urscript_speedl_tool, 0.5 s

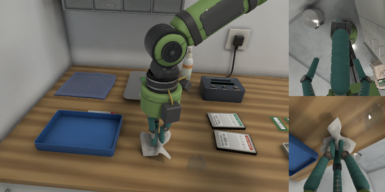R 41 346 352, 0 100 0, 98 0 -20, 9. L -127 109 -25, 0 100 0, 8 0 100, 102. Camera 401, 2 54 84, 100 -3 0

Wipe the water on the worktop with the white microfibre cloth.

speedl(in_tool([0.000, 0.000, 0.000, 0.00, 0.00, 0.00]), a=5) # right
rq_move(238) # right
speedl(in_tool([0.000, 0.000, 0.000, 0.00, 0.00, 0.00]), a=5) # left
rq_move(0) # left
